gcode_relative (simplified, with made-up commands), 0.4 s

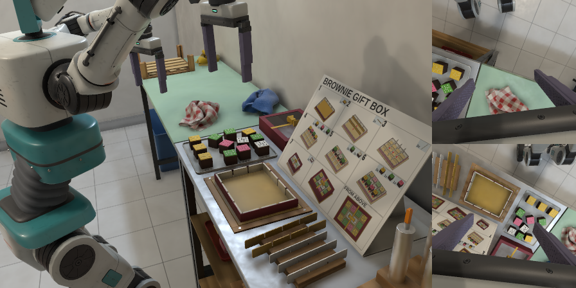R 381 -358 329, 2 -2 -100, 17 99 -2, 128. L 435 67 196, 0 0 -100, 0 100 0, 128. Base. Camera -307 -999 620, 62 64 -47, 69 -72 -8

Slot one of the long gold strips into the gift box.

T1 G91 G1 X-15.0 Y-60.2 Z9.5 A-0.1 B-3.6 C-25.2 S128.0
